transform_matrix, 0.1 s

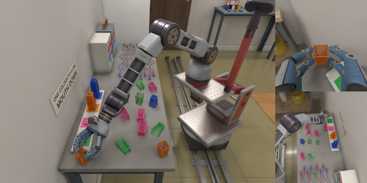R 1140 203 49, 78 42 -46, 47 -88 0, 38, tips 18 -27 147, 18 27 147, -18 26 147, -18 -26 147. Base. Camera 1152 667 680, -39 -69 -61, -87 50 0
matrix: 0.408 0.473 0.781 1.140 0.218 -0.881 0.420 0.203 0.886 -0.001 -0.463 0.049; gripper: 0.038; thumb: 0.018 -0.027 0.147; index: 0.018 0.027 0.147; middle: -0.018 0.026 0.147; ring: -0.018 -0.026 0.147
base: 0.000 0.000 0.000

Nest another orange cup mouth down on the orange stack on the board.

matrix: 0.408 0.473 0.781 1.140 0.218 -0.881 0.419 0.203 0.886 -0.001 -0.463 0.046; gripper: 0.023; thumb: 0.018 -0.025 0.146; index: 0.018 0.025 0.147; middle: -0.018 0.022 0.147; ring: -0.018 -0.021 0.147
